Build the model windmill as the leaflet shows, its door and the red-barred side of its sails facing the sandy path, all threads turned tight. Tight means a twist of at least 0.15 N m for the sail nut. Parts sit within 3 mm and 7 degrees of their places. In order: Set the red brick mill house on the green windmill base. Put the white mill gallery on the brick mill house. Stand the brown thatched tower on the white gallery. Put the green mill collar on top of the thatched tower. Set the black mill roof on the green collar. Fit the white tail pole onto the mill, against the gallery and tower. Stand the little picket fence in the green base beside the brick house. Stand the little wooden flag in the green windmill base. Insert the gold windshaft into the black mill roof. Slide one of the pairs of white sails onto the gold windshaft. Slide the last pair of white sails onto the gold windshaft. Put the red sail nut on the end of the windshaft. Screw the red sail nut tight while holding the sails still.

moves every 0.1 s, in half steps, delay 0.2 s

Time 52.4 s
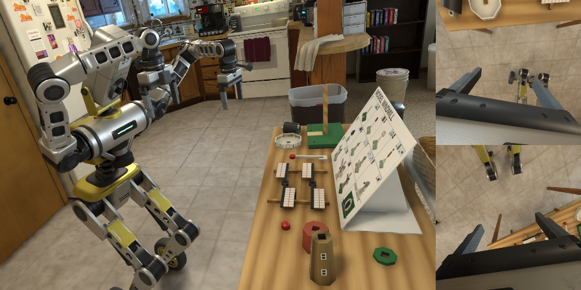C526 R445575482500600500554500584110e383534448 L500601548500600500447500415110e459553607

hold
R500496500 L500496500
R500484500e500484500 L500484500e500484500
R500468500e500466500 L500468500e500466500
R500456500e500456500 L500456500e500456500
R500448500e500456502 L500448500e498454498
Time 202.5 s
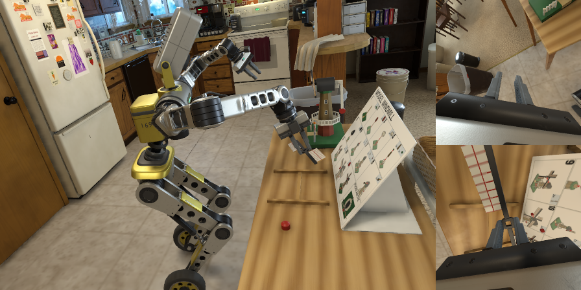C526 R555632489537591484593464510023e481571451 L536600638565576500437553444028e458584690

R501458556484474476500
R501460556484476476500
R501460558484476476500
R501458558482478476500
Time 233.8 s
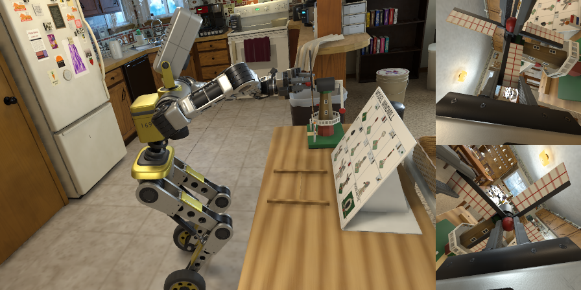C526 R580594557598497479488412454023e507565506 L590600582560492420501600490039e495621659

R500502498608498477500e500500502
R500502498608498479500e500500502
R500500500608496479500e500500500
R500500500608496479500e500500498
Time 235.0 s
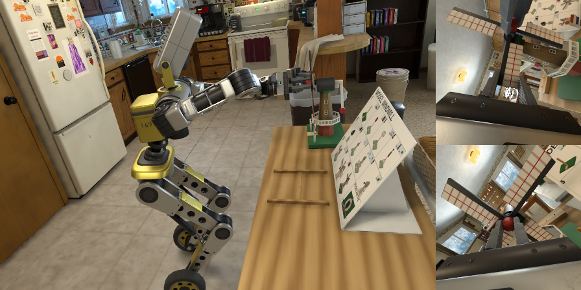C526 R580594557598497478485562423023e509569504 L590600582560492420501600490039e495621659

R500500500500500500500
R500500502
R500502500476500504500
R500502500432502513500e486466520
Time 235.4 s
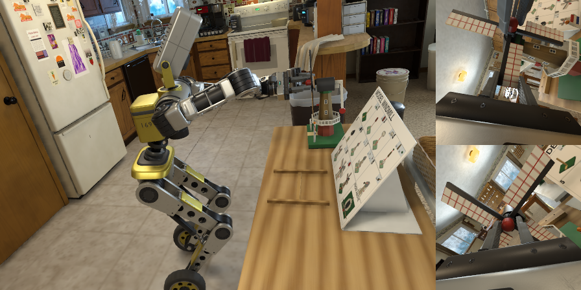C526 R580594557598497478484562423033e509569504 L590600582560492421501600490039e495621659

R500500502402504519500
R500498502394504521500
R500500500394504523500e474452536
R500500500394504523500
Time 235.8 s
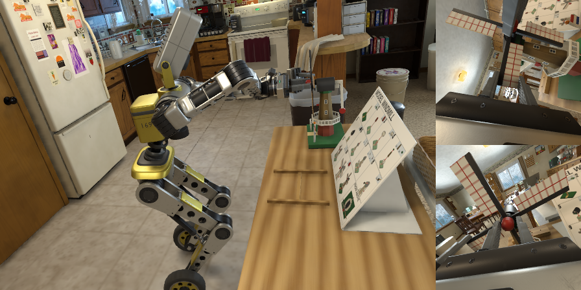C526 R580594557598497478479512403033e507563508 L590600582560492421501600490039e495621659

R500500500394504521500
R500500500394502521500
R500500500394502523500e478476526
R500500500394504523500e488488514
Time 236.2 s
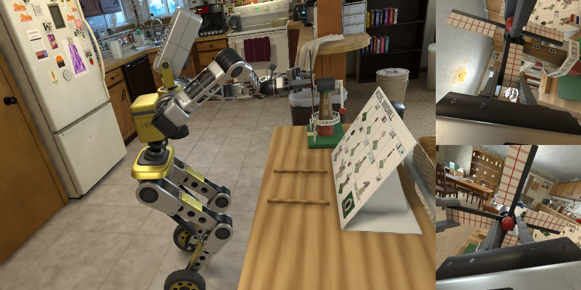C526 R580594557598497478481436426033e501554516 L590600582560492421501600490039e495621659

R500500500392504521500e498500502
R500500500392504521500e502504496
R500500500394504523500e500500498
R500500500394504523500e500498500
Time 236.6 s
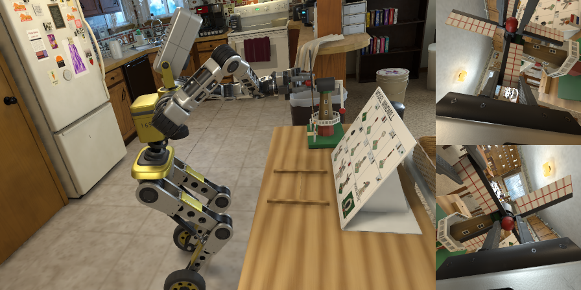C526 R580594557598497478496400496033e499551519 L590600582560492421501600490039e495621659

R500500500392502521500e498496504
R500502500392502521500e498498502
R500500500394504521500e500502498
R500500500394504521500e502502496
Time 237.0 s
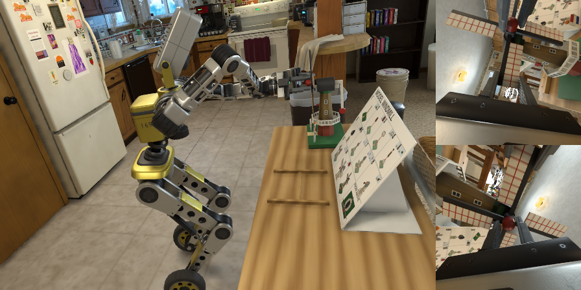C526 R580594557598497478513428569033e498551520 L590600582560492421501600490039e495621659

R500500500392504521500e500498500
R500500500392504523500e500500498
R500500500394504523500e502502496
R500500500394502521500e500498500
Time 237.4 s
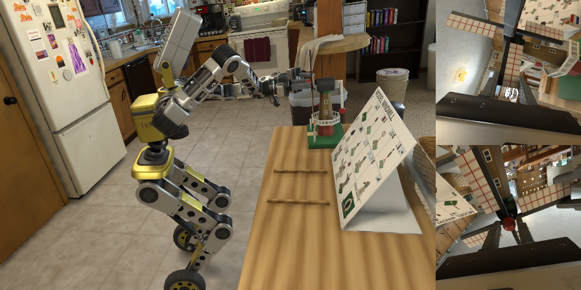C526 R580594557598497478522492597033e499551520 L590600582560492421501600490039e495621659

R500500500392502521500e500498500
R500500500392504521500e498498504
R500500500394504521500e498500502
R500498500392504521500e498500500
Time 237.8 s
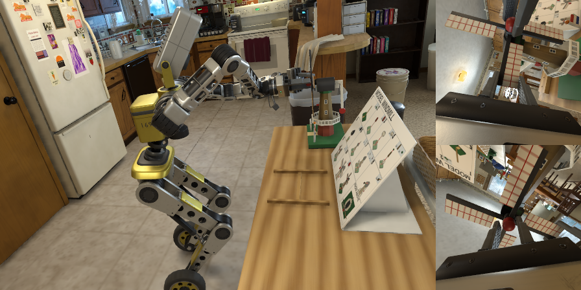C526 R580594557598497478516575564033e499551519 L590600582560492421501600490039e495621659

R500500500392504521500e498498502
R500500500394504521500e490490514
R500500500418502517500
R500500500460502508500
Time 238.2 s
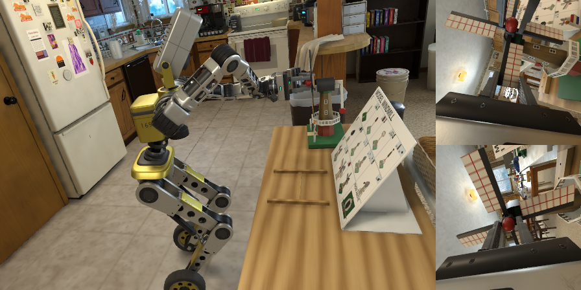C526 R580594557598497478503600500033e498551520 L590600582560492421501600490039e495621659

hold
R500500500500500500500
hold
R500500500500500500484
hold
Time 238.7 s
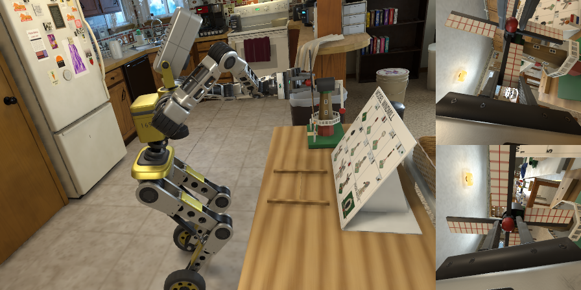C526 R580594557598497478494593463033e496549523 L590600582560492421501600490039e495621659

hold
hold
R500500500524498496500
R500500500568498487500
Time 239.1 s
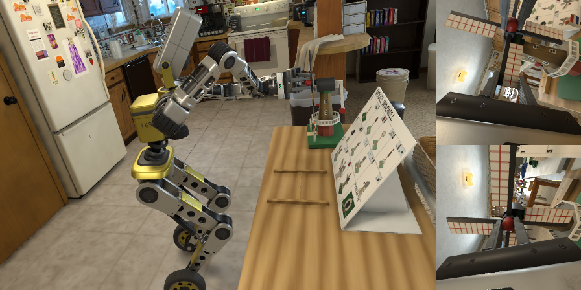C526 R580594557598497478494593463024e496549523 L590600582560492421501600490039e495621659

R500500500598498481500
R500500500606496479500e532536456
R500500500608496477500
R500500500608496477500
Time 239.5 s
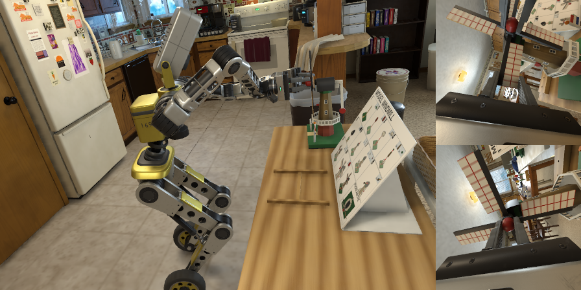C526 R580594557598497478506599515024e499552518 L590600582560492421501600490039e495621659

R502500500608496479500
R500498500608496479500
R500498498606498479500e516530480
R500500500606498479500e506510494
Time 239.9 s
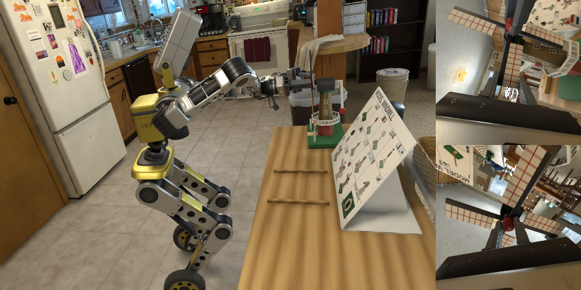C526 R580594557598497479518563576024e505561509 L590600582560492421501600490039e495621659

R500500500608496477500e500500500
R500500500608496477500e500500500
R500498498608498479500e502506496
R500498498608498479500e500502498
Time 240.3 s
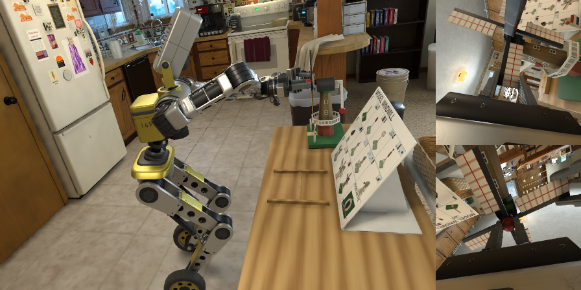C526 R580594557598497479520476595024e507565507 L590600582560492421501599490039e495621659

R500500498608496477500e498496500
R500500498608496477500e498494500
R500500500608498479500e500500500
R500500500608498479500e500500500
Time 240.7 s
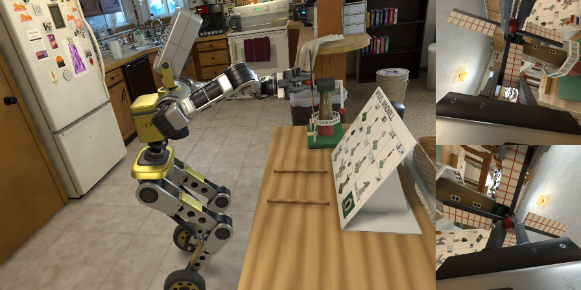C526 R580594557598497478510417556024e507565506 L590600582560492420501600490039e495621659

R500500500608498479500e500500500
R500500498608496479500e498496500
R500500498608496477500e498496502
R500500498608498477500e502504498
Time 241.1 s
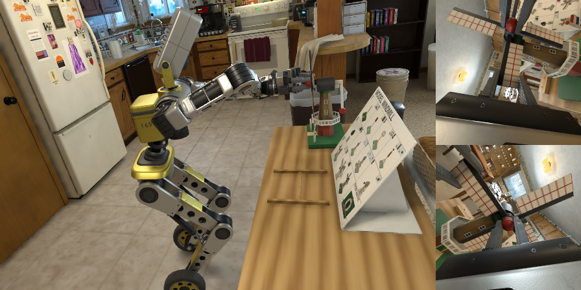C526 R580594557598498478491406468024e507565506 L590600582560492420501600490039e495621659

R500500500608498479500e502504498
R500500500608498479500e500500500
R500500500608498477500e500500500
R500500498608498477500e500500500
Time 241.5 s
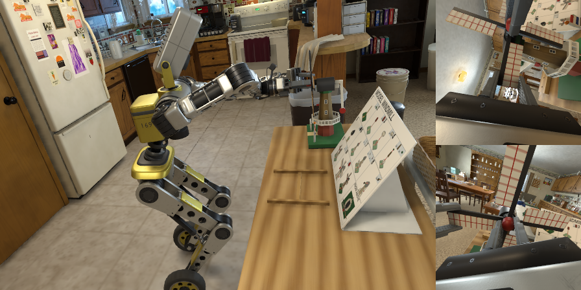C526 R580594557598498479480451415023e507565506 L590600582560492420501600490039e495621659

R500500498608498479500e504510496
R500500500608498479500
R500500498584498483500e512534482
R500500498540500492500
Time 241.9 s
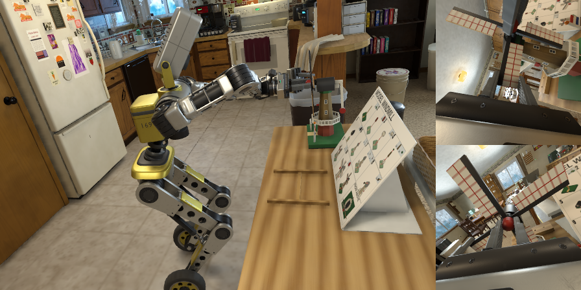C526 R580594557598498478481541411023e508566506 L590600582560492420501600490039e495621659

R500500498510500498500
hold
hold
R500500500
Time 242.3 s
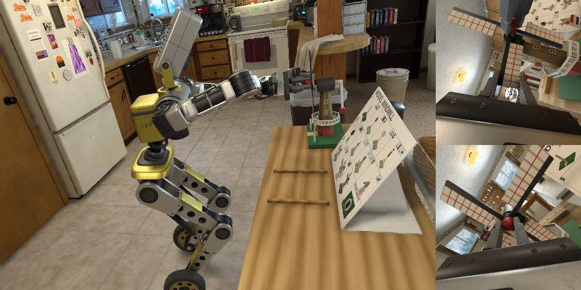C526 R580594557598497478485565426023e509570503 L590600582560492420501600490039e495621659

R500500500498502500510
hold
R500500500500500500500
hold
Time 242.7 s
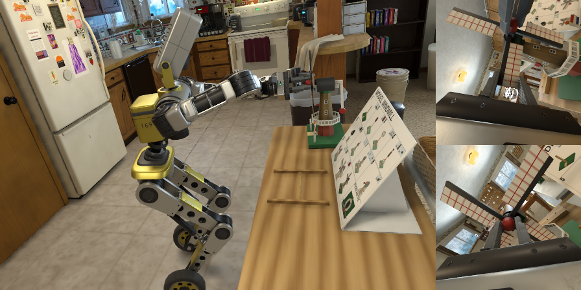C526 R580594557597497478485565425034e509570503 L591600582560492421501600490039e495621659

R500500500476500504500
R500500500434502513500
R500500502404502519500e482452528
R500500502396504521500
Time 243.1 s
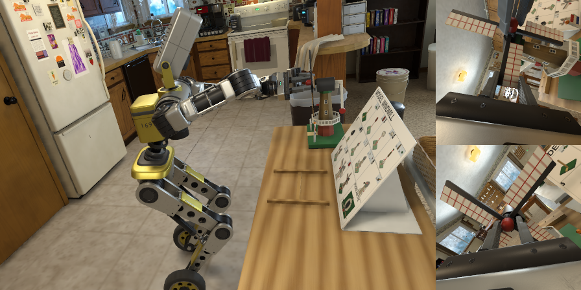C526 R580594557598497478484560421033e509570504 L591600582560492421501600490039e495621659

R500500500396504521500
R500500500396504523500e472454534
R500500500396504523500
R500500500396504521500
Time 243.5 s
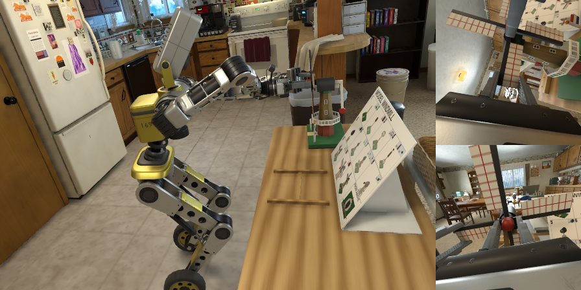C526 R580594557598497478478478405033e505560510 L590600582560492421501600490039e495621659

R500500500396502521500
R498500500396502521500e482480522
R498500500396504521500e494494506
R500502500396504521500e500502500
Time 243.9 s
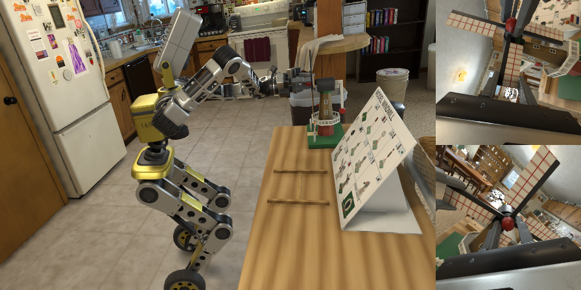C526 R580594557598497478485420442033e499552518 L590600582560492421501600490039e495621659

R502500500396504521500e500500500
R500500500394504521500e502500498
R500498500394504521500e500498500
R500500500396504523500e500500498
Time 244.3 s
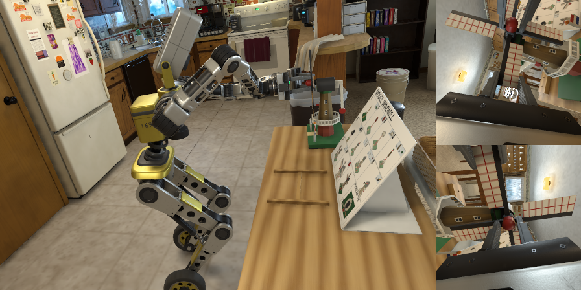C526 R580594557598497478503403526033e499551520 L590600582560492421501600490039e495621659

R500500500396502521500e498498500
R500502500396502521500e498498500
R500500500394504521500e502502498
R500498500394504521500e502502498
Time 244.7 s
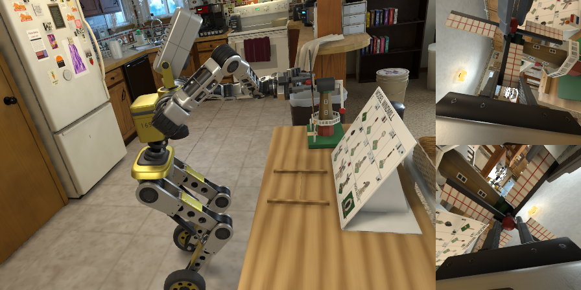C526 R580594557598497479517452586033e498551519 L590600582560492421501600490039e495621659

R500500500396504521500e500500500
R500500500396504521500e502502498
R500500500394504521500e500500500
R500500500394502521500e500500500
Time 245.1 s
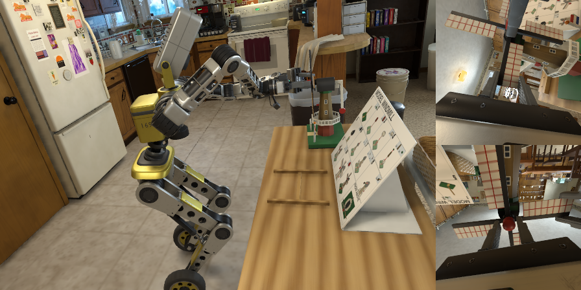C526 R580594557598497478522530593033e499551519 L590600582560492421501600490039e495621659

R500500500396502521500e498498502
R500500500396504521500e498498502
R500500500418504517500e500502500
R500500500460502508500
